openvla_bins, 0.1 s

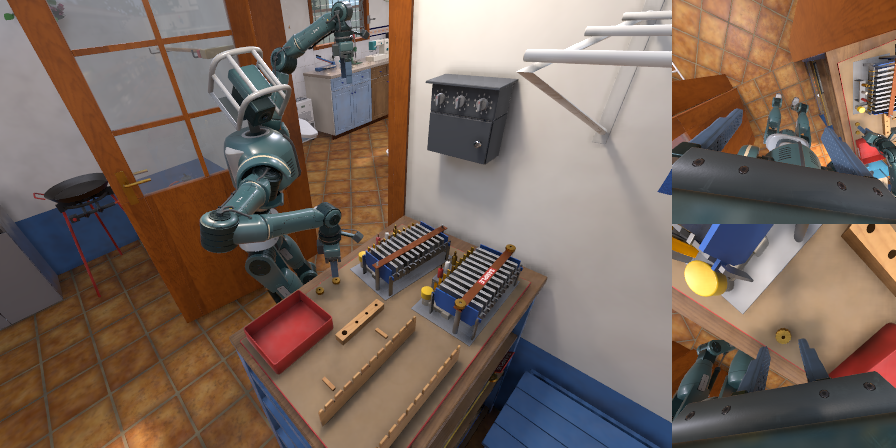R -4 144 1029, 9 81 57, 6 57 -82, 41. L 40 -561 1213, 9 82 57, 14 55 -82, 110. Base. Camera 1683, -9 -82 -57

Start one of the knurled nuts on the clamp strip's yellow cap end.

128 133 131 128 128 128 94 128 128 128 128 128 128 255 128 128 128
